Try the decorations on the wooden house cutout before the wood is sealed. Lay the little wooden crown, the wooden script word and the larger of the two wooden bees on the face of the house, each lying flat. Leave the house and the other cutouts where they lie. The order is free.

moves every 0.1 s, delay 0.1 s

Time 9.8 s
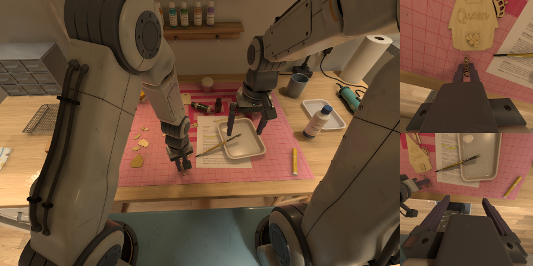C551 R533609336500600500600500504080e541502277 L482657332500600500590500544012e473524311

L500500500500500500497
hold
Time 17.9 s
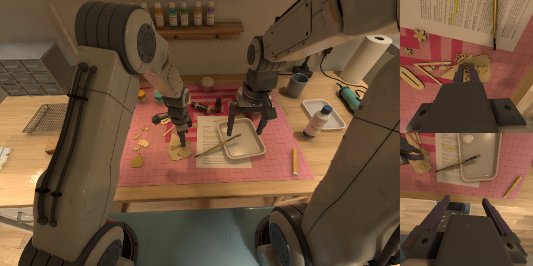C551 R533609336500600500600500504080e541502277 L482653360500600500531500405014e469530318

L517495521500461500500
L516501520499461500500
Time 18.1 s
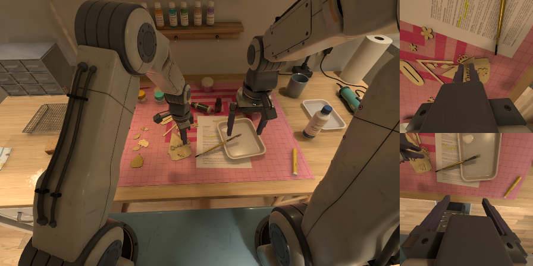C551 R533609336500600500600500504080e541502277 L484652363500600500547500412014e470531319

L513504517499468500500
L508504510500479499500
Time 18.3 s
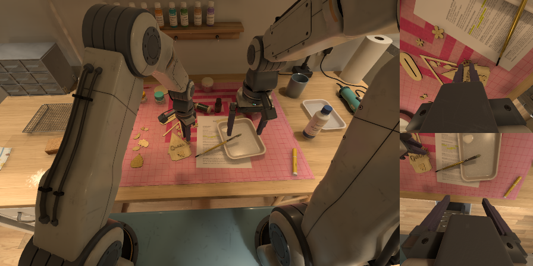C551 R533609336500600500600500504080e541502277 L487652366500600500565500424014e472533320

hold
hold
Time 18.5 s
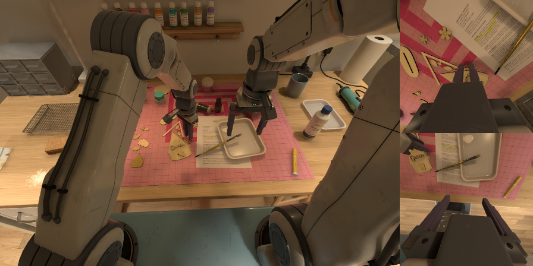C551 R533609336500600500600500504080e541502277 L488653368500600500573500432014e472534321

L501500501500499500500
L500500500
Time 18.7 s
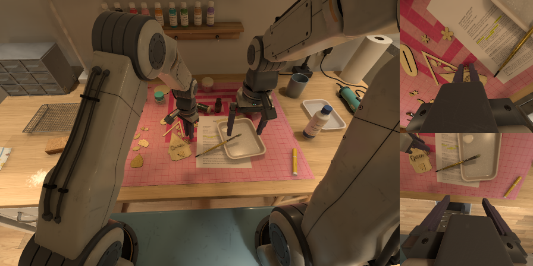C551 R533609336500600500600500504080e541502277 L488653368501600500575499433014e472534321

hold
L500501500
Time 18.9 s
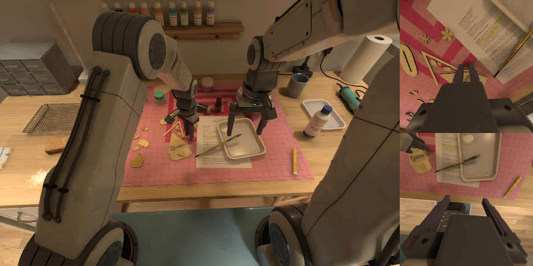C551 R533609336500600500600500504080e541502277 L488653368501600500575499433014e472534321

L500506500500501500500
L500511500
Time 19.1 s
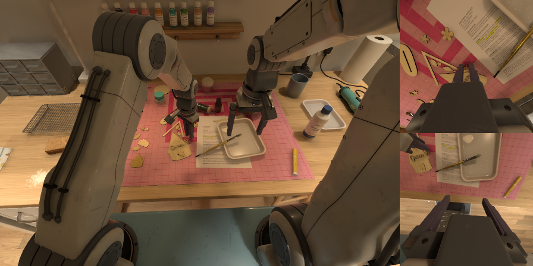C551 R533609336500600500600500504080e541502277 L488653368501600500575499433014e472534321

L500513500
L500512500500501500500
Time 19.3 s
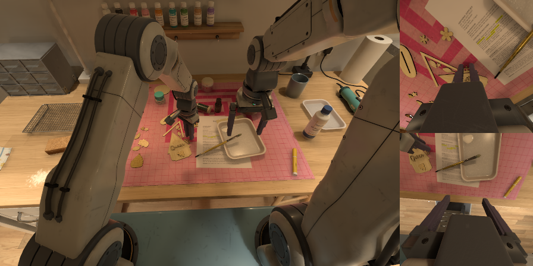C551 R533609336500600500600500504080e541502277 L488655368501600500574499433014e472535322

L500508500
hold
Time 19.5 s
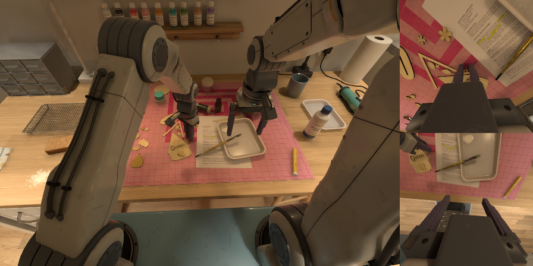C551 R533609336500600500600500504080e541502277 L488656368501600500574499433014e473537323

hold
L500500500501500500497
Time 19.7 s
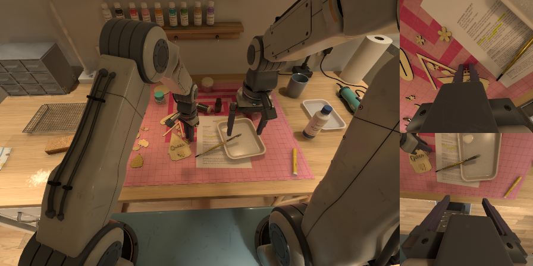C551 R533609336500600500600500504080e541502277 L488657368501600500574499432014e473537323

hold
L500500500500500500497
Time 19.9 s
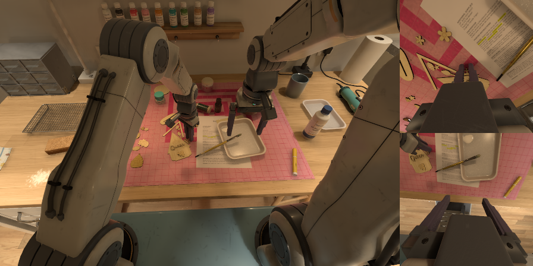C551 R533609336500600500600500504080e541502277 L488657368501600500574500432011e473537323

hold
L500500500500500500497
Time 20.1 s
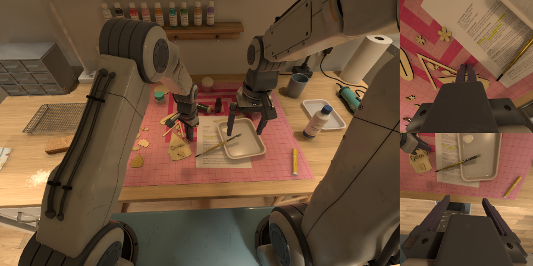C551 R533609336500600500600500504080e541502277 L488657368501600500574500432005e473537323

hold
hold
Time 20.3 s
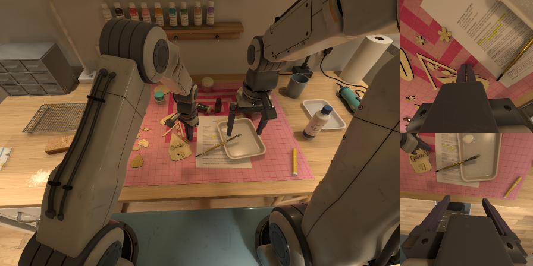C551 R533609336500600500600500504080e541502277 L488657368501600500574500432002e473537323

hold
L500494499
L499488499500498500506
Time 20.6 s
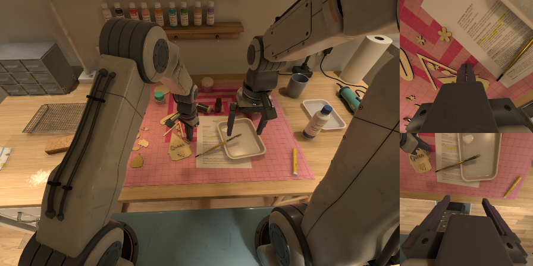C551 R533609336500600500600500504080e541502277 L488657368501600501574500432002e473537323

L494485499499488500500
L488485500499474500500
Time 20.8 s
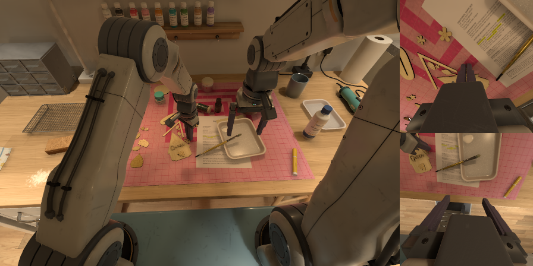C551 R533609336500600500600500504080e541502277 L488656368501600501574500433002e473536322

L478487500499458500500
L471491499500445500500
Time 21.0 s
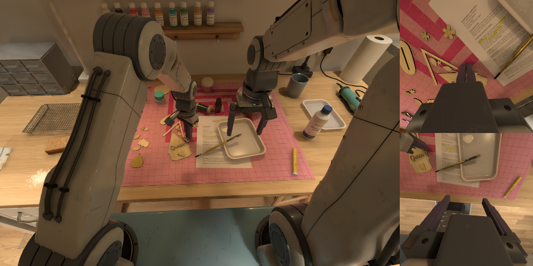C551 R533609336500600500600500504080e541502277 L487653368501600500580500440003e472535321

L467497499500438500500
L466505499500436500500
